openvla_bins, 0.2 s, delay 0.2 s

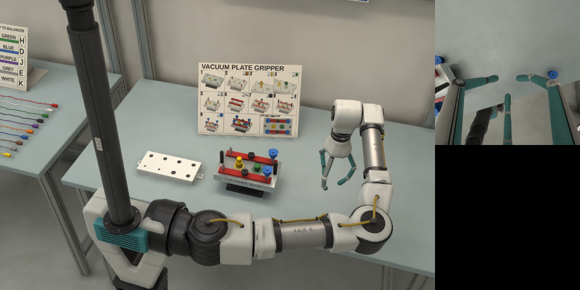R 376 122 1463, 2 73 68, 39 62 -68, 48, tips 0 -31 199, 26 15 199, -26 16 199. Base. Camera 1246, -2 -73 -68

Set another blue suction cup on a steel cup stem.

154 153 121 128 128 128 70 128 128 128 128 128 128 128 128 128 128 128 128
